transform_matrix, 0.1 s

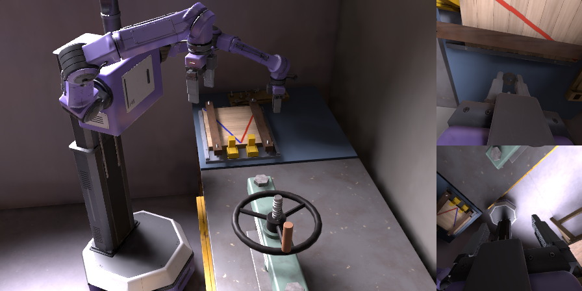R 471 -186 549, 0 0 -100, 0 -100 0, 94. L 507 491 134, 0 0 -100, -46 89 0, 28. Base. Camera 1007 -1281 1197, -33 75 -57, 92 40 -1
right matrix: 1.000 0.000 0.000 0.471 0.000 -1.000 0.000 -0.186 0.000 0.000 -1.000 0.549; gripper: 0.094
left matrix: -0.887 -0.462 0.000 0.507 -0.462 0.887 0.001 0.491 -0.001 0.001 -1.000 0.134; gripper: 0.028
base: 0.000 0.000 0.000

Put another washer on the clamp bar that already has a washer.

right matrix: 1.000 -0.001 0.000 0.470 -0.001 -1.000 0.000 -0.186 0.000 0.000 -1.000 0.549
left matrix: -0.887 -0.462 -0.001 0.527 -0.462 0.887 -0.001 0.409 0.001 -0.001 -1.000 0.153; gripper: 0.018
